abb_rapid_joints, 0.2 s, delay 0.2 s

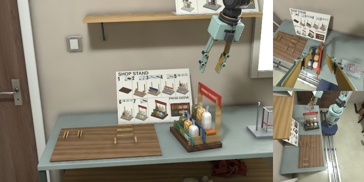R joints 84 1 120 0 36 18, 93 -608 361, 4 -39 -92, -97 19 -12, 70. Torso joints 16. Base. Camera 1064 609 743, -41 -86 -31, -90 44 -3
MoveAbsJ [84.1,0.6,120.1,0.2,36.4,18.1], vmax, fine, tool0;
g_MoveTo 69.9;
Set_torso [16.3];
Set_base [0.0,0.0,0.0];

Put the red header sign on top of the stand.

Stop;
